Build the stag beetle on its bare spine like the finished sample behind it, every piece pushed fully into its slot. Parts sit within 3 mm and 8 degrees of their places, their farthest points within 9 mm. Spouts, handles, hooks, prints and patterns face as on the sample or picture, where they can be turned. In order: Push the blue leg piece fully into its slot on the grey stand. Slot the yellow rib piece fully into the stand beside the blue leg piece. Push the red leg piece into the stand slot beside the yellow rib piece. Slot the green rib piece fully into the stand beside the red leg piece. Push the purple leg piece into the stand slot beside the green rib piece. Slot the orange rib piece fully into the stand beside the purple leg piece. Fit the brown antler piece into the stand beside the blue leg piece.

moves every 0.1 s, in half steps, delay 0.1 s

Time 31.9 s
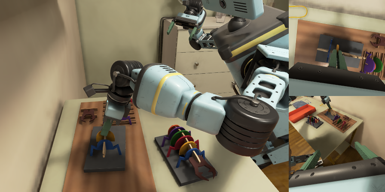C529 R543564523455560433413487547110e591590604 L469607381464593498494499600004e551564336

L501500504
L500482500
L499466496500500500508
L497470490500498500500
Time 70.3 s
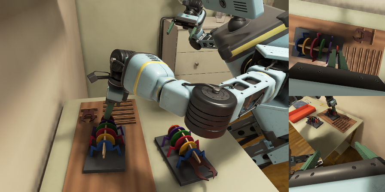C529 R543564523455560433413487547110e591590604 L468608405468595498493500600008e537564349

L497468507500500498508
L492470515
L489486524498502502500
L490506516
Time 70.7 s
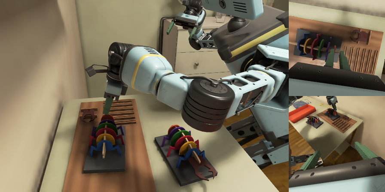C529 R543564523455560433413487547110e591590604 L466604408468595497493501600017e535561351

L497516505500500500500
L500522500
L500524500500500498500
L502536500499500494500
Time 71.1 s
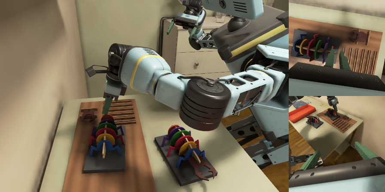C529 R543564523455560433413487547110e591590604 L466605409468595497493501600017e534562352

L502546500
L502554498501500494500
L502554498503500493500
L502544500
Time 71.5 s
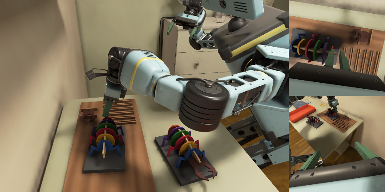C529 R544564523455560433413487547110e591590604 L466609409469595496493502600017e534563352

hold
hold
L500512502501498496500
L497488505504494497500
L493482509508484497500
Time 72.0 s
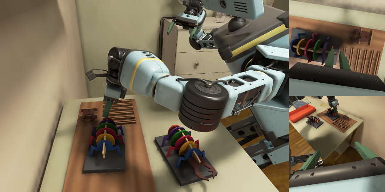C529 R543564523455560433413487547110e591590604 L466609409470595495493503600017e533563353

L492484511510476497500
L490496514511470494500e485492520
L488504512513468492500
L488506514513468490500
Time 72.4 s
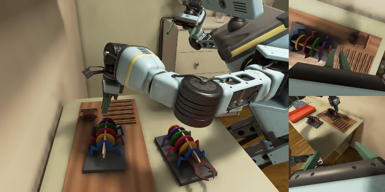C529 R543564523455560433413487547110e591590604 L464606411473596497477497597017e531562356

L488506514513466492500
L488506516513466492500
L488508514511468492538
L486506516511468492500
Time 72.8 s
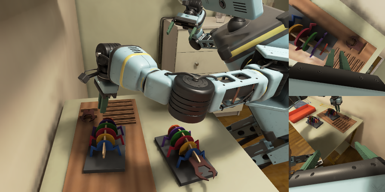C529 R543564523455560433413487547110e591590604 L462608414481598500453490588017e528562361

L486506514511466492500
L488506514513466490500
L488508514513468490500
L486506516511468492500e493498517
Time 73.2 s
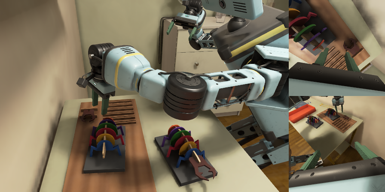C529 R543564523455560433413487547110e591590604 L459609417487599504431488572055e525564365

L486506516511468492500
L486504516513468492500
L488508514513466492500
L486506514511466492500
